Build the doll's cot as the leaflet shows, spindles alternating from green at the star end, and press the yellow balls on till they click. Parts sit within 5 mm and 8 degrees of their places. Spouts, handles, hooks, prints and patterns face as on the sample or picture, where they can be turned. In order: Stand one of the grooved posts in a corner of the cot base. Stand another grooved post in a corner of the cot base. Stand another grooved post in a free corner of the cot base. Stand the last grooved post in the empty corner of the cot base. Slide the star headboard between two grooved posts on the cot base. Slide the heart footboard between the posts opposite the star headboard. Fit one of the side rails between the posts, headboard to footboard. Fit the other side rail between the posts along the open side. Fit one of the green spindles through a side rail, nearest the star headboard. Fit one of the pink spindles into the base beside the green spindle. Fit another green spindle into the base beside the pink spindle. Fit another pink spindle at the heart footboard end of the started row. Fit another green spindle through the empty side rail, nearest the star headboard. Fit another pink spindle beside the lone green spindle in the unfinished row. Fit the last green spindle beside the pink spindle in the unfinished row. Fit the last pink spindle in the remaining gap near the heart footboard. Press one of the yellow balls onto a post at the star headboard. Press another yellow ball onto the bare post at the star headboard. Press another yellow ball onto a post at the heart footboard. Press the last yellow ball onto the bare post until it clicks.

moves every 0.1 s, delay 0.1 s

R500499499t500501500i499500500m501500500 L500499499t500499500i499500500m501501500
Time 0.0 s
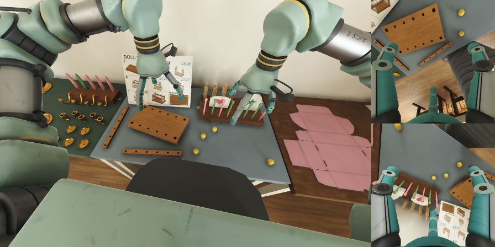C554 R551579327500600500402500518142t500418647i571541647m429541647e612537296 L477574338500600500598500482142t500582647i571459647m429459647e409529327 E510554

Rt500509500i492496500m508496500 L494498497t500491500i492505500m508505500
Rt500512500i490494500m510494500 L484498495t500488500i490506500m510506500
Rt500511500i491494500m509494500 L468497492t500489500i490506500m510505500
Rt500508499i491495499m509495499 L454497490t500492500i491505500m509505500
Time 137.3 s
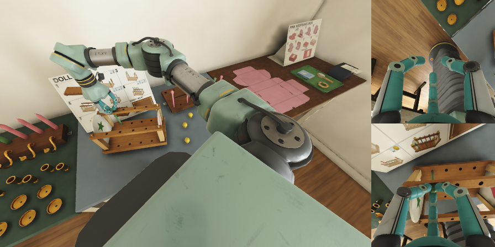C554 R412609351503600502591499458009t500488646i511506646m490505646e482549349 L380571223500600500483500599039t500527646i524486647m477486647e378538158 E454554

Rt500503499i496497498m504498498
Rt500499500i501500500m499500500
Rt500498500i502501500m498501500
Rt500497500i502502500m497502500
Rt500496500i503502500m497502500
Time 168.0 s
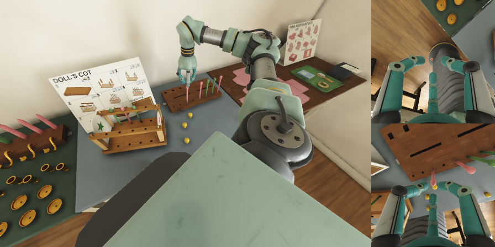C554 R503606397500600500591500459024t500480646i517510646m482510646e564550362 L379572223500600500483500599039t500527646i524486647m477486647e377538158 E454554

R501513499
R501511499500500501500
R501509499
hold
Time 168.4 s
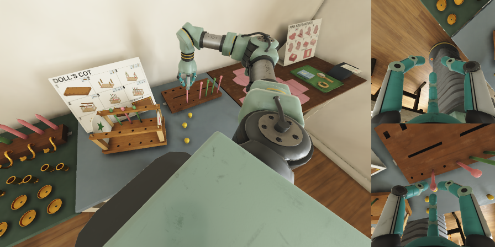C554 R503611397500600500591500459024t500480646i517510646m482510646e564552361 L379572223500600500483500599039t500527646i524486647m477486647e377538158 E454554

hold
hold
Rt500504500i497498500m503498500
Ri496498500m504498500
Rt500504500i496498500m504498500
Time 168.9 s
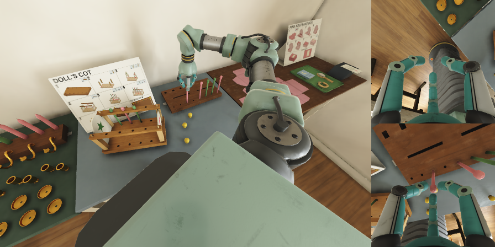C554 R503613397500600500591500458023t500481646i517510647m483510647e565553361 L379572223500600500483500599039t500527646i524486647m477486647e377538158 E454554

Rt500504500i496498500m504498500
Rt500506497i492496496m508496496
Rt500502500i498499500m502499500
Rt500508496i489494494m511494494
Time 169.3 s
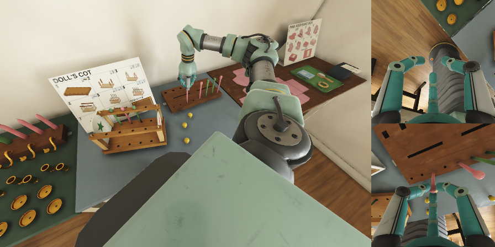C554 R503613397500600500591500458012t500486646i512507646m488507646e565553361 L379572223500600500483500599039t500527646i524486647m477486647e377538158 E454554

Rt500517491i479487486m521488486
R500498499t500524485i470483476m530483476
R500490499t500522486i472484477m528484478
R500481499t500521487i473484479m526485479
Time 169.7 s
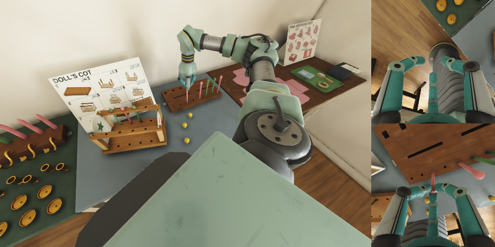C554 R503613397500600500591500458008t500488645i510506646m490506645e565553361 L379572223500600500483500599039t500527646i524486647m477486647e377538158 E454554

R499470498t500520488i474485480m526485480
R495463497
R483459491
R470458486m525486480
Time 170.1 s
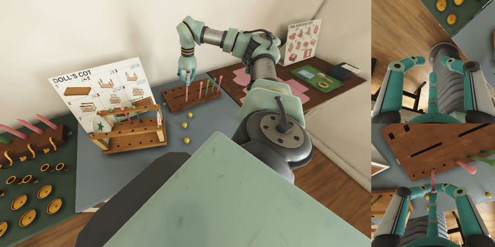C554 R503604397500600500591500458008t500488645i510506645m490506645e564549361 L379572223500600500483500599039t500527646i524486647m477486647e377538158 E454554

R459461480t500519488i475485480m525486481
R453465478
R450470475
R449472474t500520488i474484479m526485480
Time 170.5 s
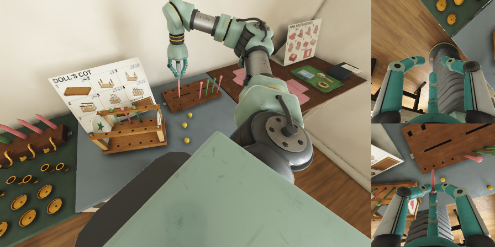C554 R490590391500600500591500458008t500488645i510506645m490506645e554543364 L379572223500600500483500599039t500527646i524486647m477486647e377538158 E454554

R450473472
R451474470
R454474465e454488499
R458475461e457488497
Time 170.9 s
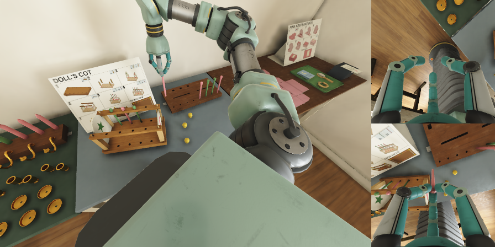C554 R471581382500600500591500458008t500488645i510506645m490506645e538537365 L379572223500600500483500599039t500527646i524486647m477486647e378538158 E454554

R464475456e461489496
R469478454
R476484458
R482494466
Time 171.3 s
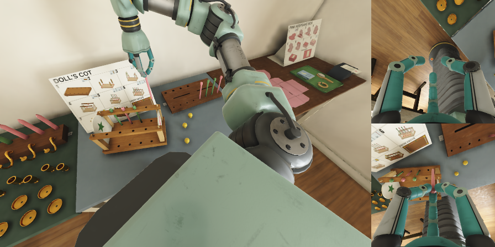C554 R457573367500600500591500458008t500488645i510506645m490506645e525533364 L379572223500600500483500599039t500527646i524486647m477486647e378539157 E454554

R490504479
R496511490
R500510497
R502505500
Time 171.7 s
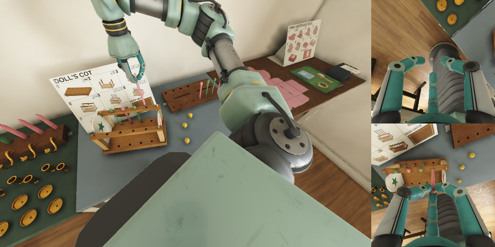C554 R451573358500600500591500458008t500488645i510506645m490506645e519534364 L379572223500600500483500598039t500527646i524486647m477486647e378539158 E454554

hold
hold
hold
hold
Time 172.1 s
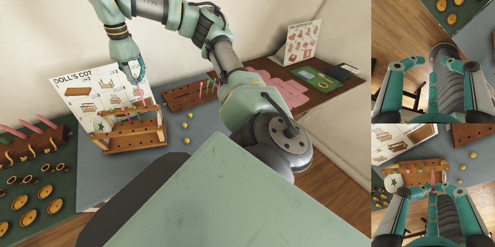C554 R451574358500600500591500458008t500488645i510506645m490506645e519535364 L379572223500600500483500599039t500527646i524486647m477486647e378539157 E454554

hold
hold
R502499500
hold
R502499500
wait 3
R502499499501500499500
R501500498
R501501498
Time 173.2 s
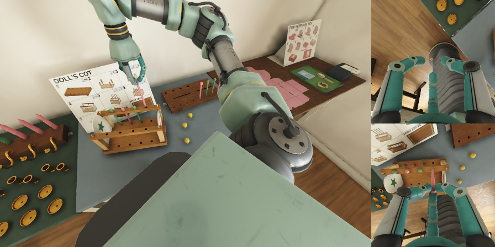C554 R452575358500600500591500458008t500488645i510506645m490506645e519535364 L379572223500600500483500599039t500527646i524486647m477486647e378539157 E454554

R501504499
R502505500
R502505500
R502505500
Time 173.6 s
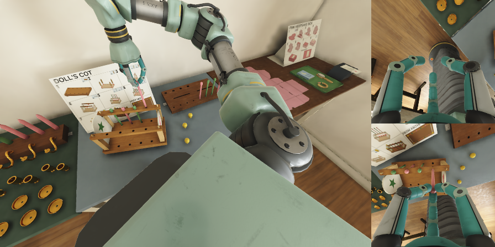C554 R452576357501600501591500458008t500488645i510506645m490506645e519536364 L379572223500600500483500599039t500527646i524486647m477486647e378539157 E454554

R501505500
R501505500
R501504499
hold
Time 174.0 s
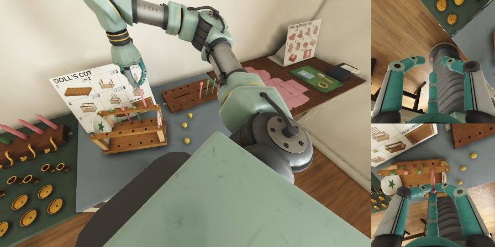C554 R452578357501600501591500459008t500488645i510506645m490506645e519537364 L379572223500600500483500599039t500527646i524486647m477486647e378539157 E454554

hold
hold
R502507500
R502516500
R502527500
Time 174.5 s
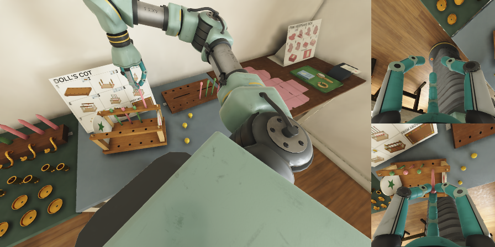C554 R452579357501600501591500458008t500488645i510506645m490506645e519538364 L379572223500600500483500599039t500527646i524486647m477486647e378539157 E454554

R501532500
R501535500
R502535500
R502533500e500526500
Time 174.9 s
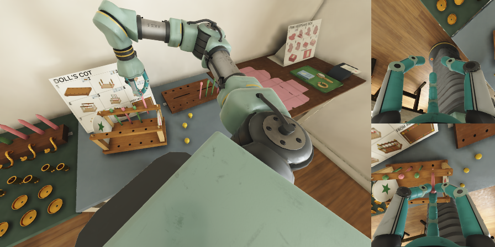C554 R452591357501600501591500459008t500488645i510506645m490506645e520545365 L379572223500600500483500599039t500527646i524486647m477486647e378539157 E454554

R502531500e500524500
R501526499e498522499
R501519500500500500500
R501514499
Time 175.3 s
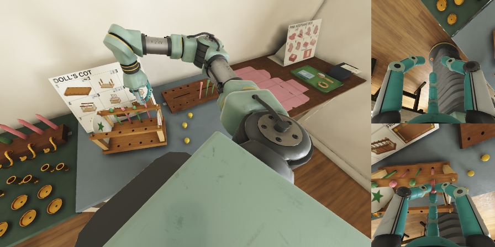C554 R452602358501600501591499458008t500488645i510506645m490506645e521554365 L379572223500600500483500599039t500527646i524486647m477486647e378539158 E454554

R502514500
R502513499
R501512500
R501507500
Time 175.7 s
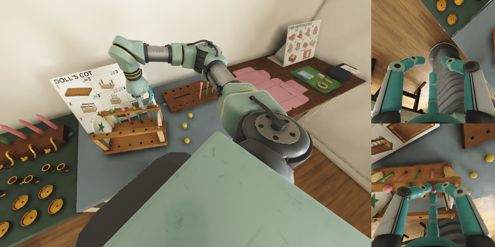C554 R452609358501600501591499458008t500488645i510506645m490506645e521558365 L379573223500600500483500599039t500527646i524486647m477486647e378539157 E454554

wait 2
Rm526486480
hold
Rt500515491i480487485m521489486
Rt500505497i493495496m507496496
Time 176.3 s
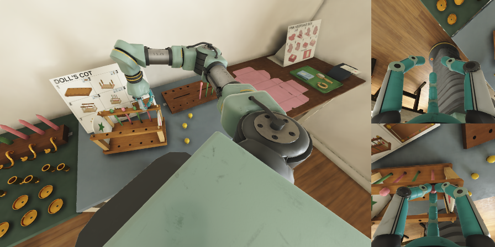C554 R452611358501600501591499458008t500488645i510506645m490506645e521560365 L379573223500600500483500599039t500527646i524486647m477486647e378539157 E454554

Rt500499500i501500500m499500500
Rt500498500i501501500m498501500
Rt500497500i502502500m497501500
Rt500497500i503502500m497502500
hold
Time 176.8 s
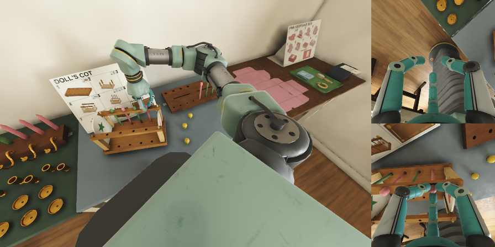C554 R452610358501600501591499458013t500485645i513507646m487507646e521560365 L379573223500600500483500599039t500527646i524486647m477486647e378539157 E454554

Rt500498500i503502500m497502500
Rt500498500i503502500
Rt500497501m498501501
Ri502501501m498501501
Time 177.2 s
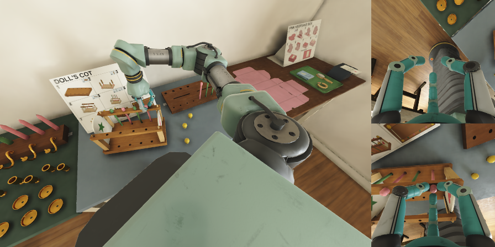C554 R452611358501600501591499458020t500482645i516509646m484509646e521560365 L379573223500600500483500599039t500527646i524486647m477486647e378539157 E454554

hold
R501498499
R501490499
R503482500
R510478505
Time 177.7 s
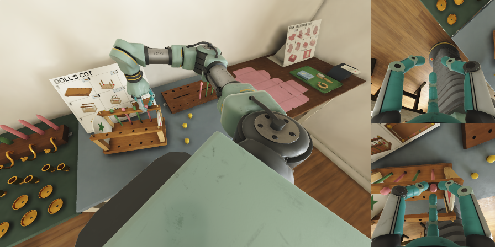C554 R452609357501600501591499458024t500480646i518510647m483510647e521559365 L379573223500600500483500599039t500527646i524486647m477486647e378539157 E454554

R519481511
R532486520
R543491528
R550494532
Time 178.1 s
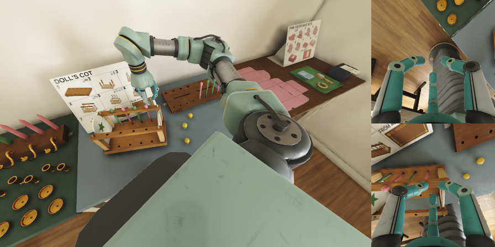C554 R459603362501600501591499458024t500480646i518510647m483510647e526555366 L380573223500600500483500599039t500527646i524486647m477486647e378539157 E454554

R552496534
R552497534
R553498534
R553499533499500500500
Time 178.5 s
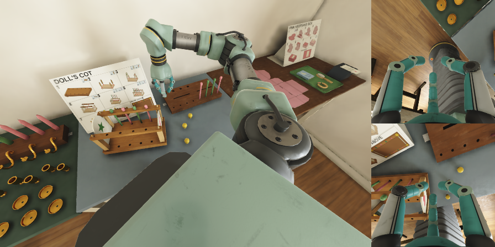C554 R477602374501600501591500459024t500480646i518510647m483510647e544552366 L379573223500600500483500599039t500527646i524486647m477486647e378539157 E454554

R553499533
R552499533
R552498533
R552499533
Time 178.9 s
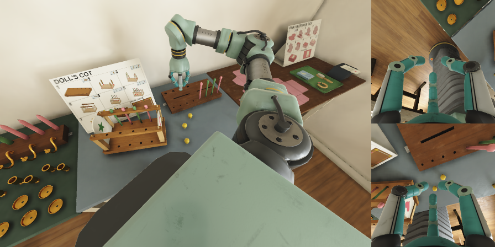C554 R496602386500600499591499459024t500480646i518510647m483510647e560551363 L379573223500600500483500599039t500527646i524486647m477486647e377539157 E454554

R552499533
R552500533
R551500533
R551501532
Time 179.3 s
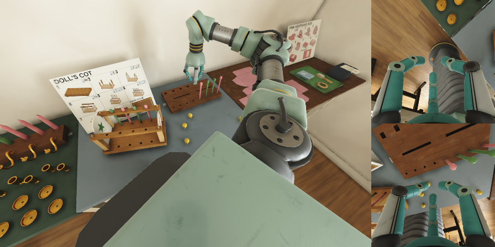C554 R515602399500600499591499459024t500480646i518510647m483510647e571550359 L379573223500600500483500599039t500527646i524486647m477486647e377539157 E454554

R548502530
R540503525
R531505519
R520508512
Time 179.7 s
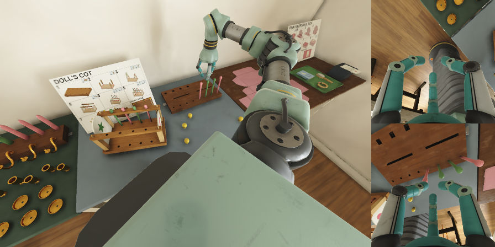C554 R531603409500600499591499458024t500480646i518510647m483510647e576550356 L379573223500600500483500599039t500527646i524486647m477486647e377539157 E454554

R512510506
R505507502
hold
hold
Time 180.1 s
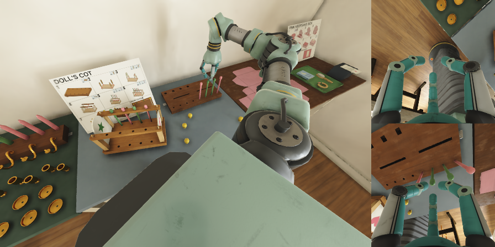C554 R535607412501600499591499459024t500480646i518510647m483510647e577551356 L379573223500600500483500599039t500527646i524486647m477486647e377539157 E454554

R500498499500501501500
hold
hold
R500504499
R500510499
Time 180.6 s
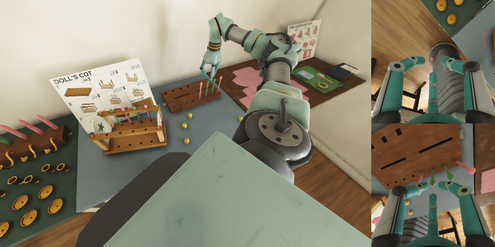C554 R535607412500600499591500458024t500480646i518510647m483510647e577551356 L379573223500600500483500599039t500527646i524486647m477486647e377539157 E454554

R500514499
R500513499501499500500
R500510500
R500508499
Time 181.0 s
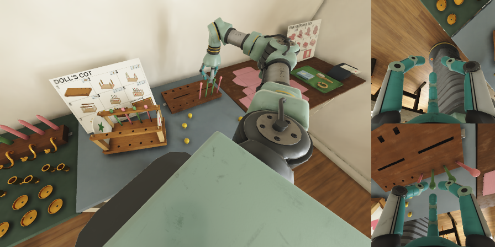C554 R535611412500600500591500458024t500480646i518510647m483510647e577552356 L379573223500600500483500599039t500527646i524486647m477486647e377539157 E454554

R500504499
hold
hold
Rt500504500i496498500m504498500
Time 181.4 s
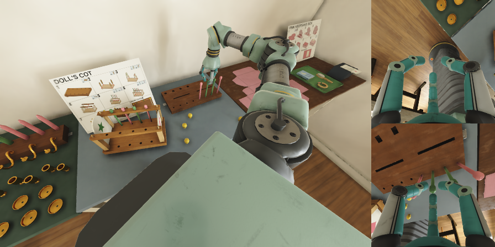C554 R535614412500600500591500459024t500480646i518510647m483510647e577553356 L379573223500600500483500599039t500527646i524486647m477486647e377539157 E454554

Ri495497500
Rt500505500m504498500
Rt500501500i498499499m501499499
Rt500507497i491495495m509495495
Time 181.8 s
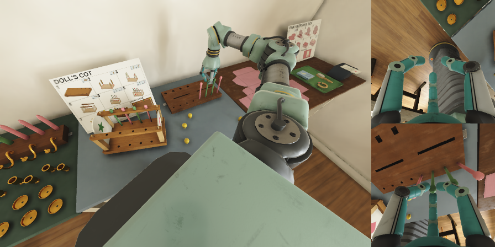C554 R535614412500600500591500459015t500485646i514508647m486508647e577553356 L379573223500600500483500599039t500527646i524486647m477486647e377539157 E454554

Rt500502500i498499500m502499500
Rt500508497i490494495m510495496
Rt500516491i479488486m520488487
R501497499t500524484i471483475m529483476
R501490499t500521486i473484478m526485478
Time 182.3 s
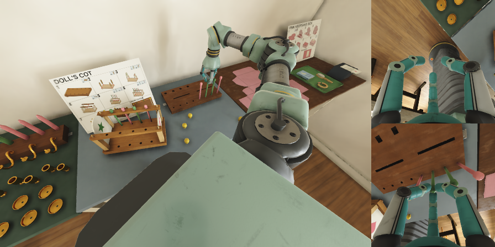C554 R535614412500600500591500459009t500487646i511506646m489506646e577553356 L379573223500600500483500599039t500527646i524486647m477486647e377539157 E454554

R500480499m526485479
R499469498t500521487i473484478m527485479
R498461496m527485478
R494455487
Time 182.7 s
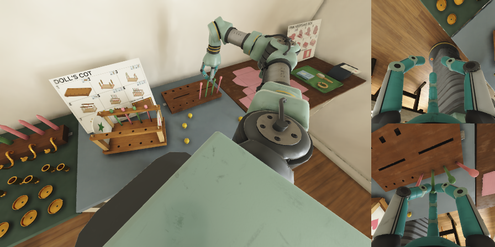C554 R535608412500600500591500458008t500488645i510506645m490506645e578551356 L379573223500600500483500599039t500527646i524486647m477486647e377539157 E454554

R488451477
R481455465
R476462457
R473471450
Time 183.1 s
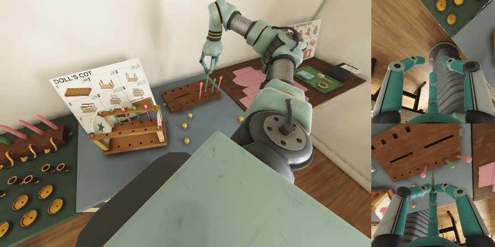C554 R531592406500600501591501459008t500488645i510506645m490506645e579547355 L379573223500600500483500599039t500527646i524486647m477486647e377539157 E454554

R471478447
R470483445
R469487445
R469489445
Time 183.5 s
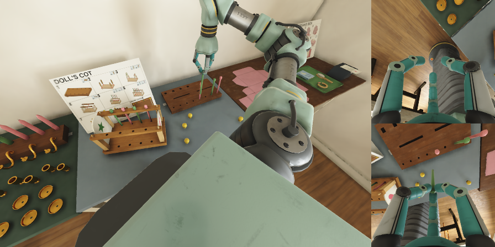C554 R521584388500600501591500458008t500488645i510506645m490506645e580545354 L379573223500600500483500599039t500527646i524486647m477486647e377539158 E454554

R468490446
R466490446
R463490448
R461490451
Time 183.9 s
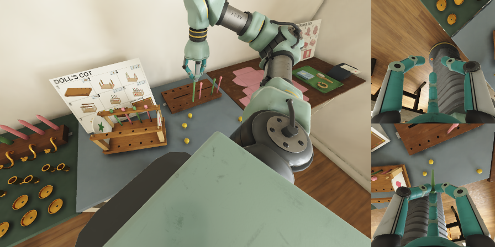C554 R509580369500600501591500458008t500488645i510506645m490506645e575544357 L379573223500600500483500599039t500527646i524486647m477486647e377539158 E454554

R459490453
R456490456
R453490458
R451489461
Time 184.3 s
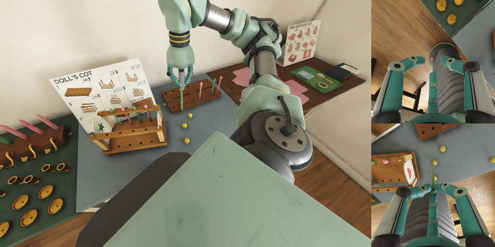C554 R494577352500600501591500459008t500488645i510506645m490506645e559543363 L379573223500600500483500599039t500527646i524486647m477486647e377539158 E454554

R449489464i472483477m527484478
R447489467
R446490470
R444490474e438486492
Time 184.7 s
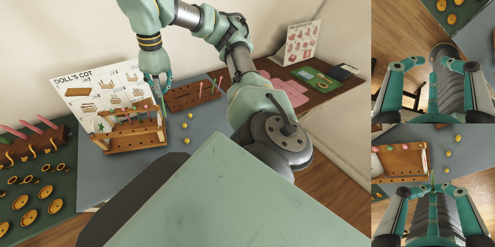C554 R476574339500600500591500459008t500488645i510506645m490506645e535540366 L379573223500600500483500599039t500527646i524486647m477486647e378539158 E454554

R443490477e439485487
R442490479
R442490480
R442492481
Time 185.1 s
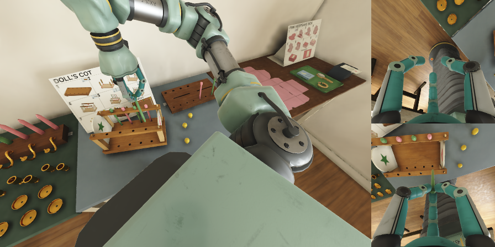C554 R455570330501600500591499459008t500488645i510506645m490506645e512534362 L379572223500600500483500599039t500527646i524486647m477486647e378539158 E454554

R442493482
R442496482
R444500482
R452507485
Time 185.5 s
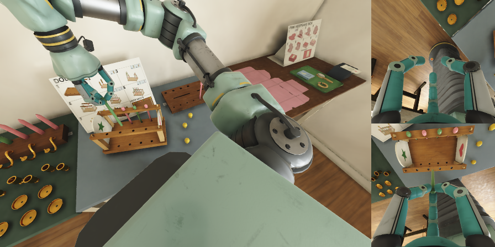C554 R433567323501600500591499459008t500488645i510506645m490506645e492530353 L380572223500600500483500599039t500527646i524486647m477486647e378539158 E454554

R464513488
R480516494
R493516497e491516497
R500511500e495515500
